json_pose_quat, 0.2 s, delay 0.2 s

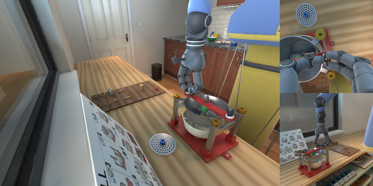R 597 -59 170, 0 0 -100, -40 -91 0, 5, tips 0 -17 157, 15 8 159, -15 14 160. Base. Camera 1030 261 455, -44 -75 -49, -84 54 -6
{"arm": {"position": [0.597, -0.059, 0.170], "rotation": [0.002, 0.979, -0.206, 0.000], "gripper": 0.005, "thumb": [0.000, -0.017, 0.157], "index": [0.015, 0.008, 0.159], "middle": [-0.015, 0.014, 0.160]}, "base": [0.000, 0.000, 0.000]}

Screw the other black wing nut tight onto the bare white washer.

{"arm": {"position": [0.597, -0.058, 0.171], "rotation": [0.000, 0.912, -0.410, -0.002], "gripper": 0.000, "thumb": [0.000, -0.006, 0.152], "index": [0.015, 0.000, 0.155], "middle": [-0.015, 0.002, 0.154]}}
